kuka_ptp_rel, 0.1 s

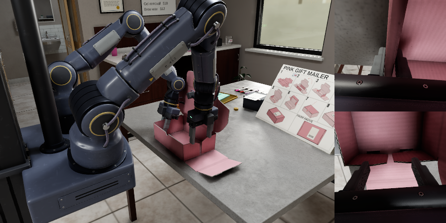R joints 1 49 13 102 -40 38 -49, 466 -106 85, 1 11 -99, 100 1 1, 73. L joints -11 62 -9 88 -11 54 17, 435 126 31, -35 0 -94, -1 -100 1, 16. Torso joints 578. Base. Camera -93 -783 545, 48 79 -37, 84 -53 -4

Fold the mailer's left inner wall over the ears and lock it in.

R: GRIP(74.1)
L: PTP_REL {A1 0.22, A2 0.70, A3 -0.03, A4 -0.28, A5 -0.04, A6 -0.45, A7 -0.06}
L: GRIP(13.6)
